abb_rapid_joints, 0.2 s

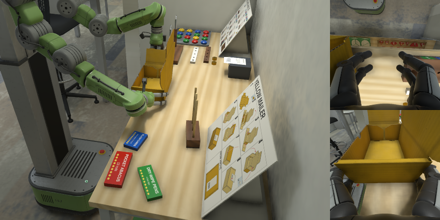R joints 14 9 45 19 102 -118 18, 526 -85 879, -2 91 -42, 100 2 0, 126, tips 18 -84 138, 18 82 140, -18 78 143, -18 -84 140. L joints 6 -9 53 68 58 -146 -36, 492 243 913, 0 1 -100, -2 100 1, 60, tips 19 38 147, 18 -38 147, -18 -38 146, -18 37 147. Torso joints 760. Base. Camera 800 -1158 1583, -15 80 -58, 98 19 2
T_ROB_R: MoveAbsJ [14.4,8.9,45.0,18.9,101.7,-118.4,17.6], vmax, fine, tool0;
T_ROB_R: g_MoveTo 126.1;
T_ROB_R: Set_thumb [18.3,-83.8,137.7];
T_ROB_R: Set_index [18.4,82.5,140.4];
T_ROB_R: Set_middle [-18.4,77.7,142.7];
T_ROB_R: Set_ring [-18.4,-83.7,139.8];
T_ROB_L: MoveAbsJ [6.2,-8.9,52.8,68.2,58.4,-146.1,-36.3], vmax, fine, tool0;
T_ROB_L: g_MoveTo 59.6;
T_ROB_L: Set_thumb [18.7,38.0,146.7];
T_ROB_L: Set_index [18.4,-37.5,146.8];
T_ROB_L: Set_middle [-18.4,-37.9,146.2];
T_ROB_L: Set_ring [-18.4,37.3,146.9];
Set_torso [759.9];
Set_base [0.0,0.0,0.0];

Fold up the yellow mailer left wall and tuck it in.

T_ROB_R: MoveAbsJ [14.1,8.9,44.6,18.9,101.0,-118.1,17.5], vmax, fine, tool0;
T_ROB_R: Set_thumb [17.8,-68.7,143.9];
T_ROB_R: Set_index [18.4,55.0,150.5];
T_ROB_R: Set_middle [-18.4,32.7,149.7];
T_ROB_R: Set_ring [-18.4,-32.7,149.8];
T_ROB_L: MoveAbsJ [4.1,-6.4,56.2,63.6,61.8,-147.5,-32.1], vmax, fine, tool0;
T_ROB_L: g_MoveTo 59.9;
T_ROB_L: Set_thumb [18.7,38.6,146.6];
T_ROB_L: Set_index [18.4,-37.8,146.9];
T_ROB_L: Set_middle [-18.4,-38.9,147.2];
T_ROB_L: Set_ring [-18.4,37.6,147.0];
